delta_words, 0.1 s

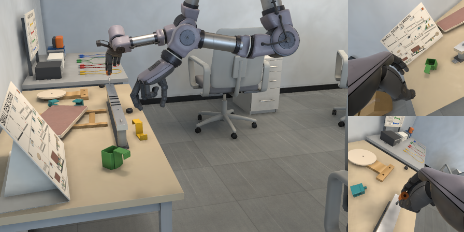R -329 416 1820, -14 99 -3, -24 0 97, 15, tips 15 28 125, 22 60 126, 5 58 125, -12 43 56, -28 40 51. L -72 344 1064, 1 100 0, 97 0 24, 52, tips 15 -13 124, 24 -80 125, 5 -81 126, -11 -40 66, -27 -37 60. Base. Camera 1336, 0 34 94, 100 1 0

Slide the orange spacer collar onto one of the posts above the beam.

R down 3 tipaway 0 close 15t502517495i499489496m500494497r500500500l500500500 L open 1t500500500i500500500m500500500r500500499l500500500 B500500500
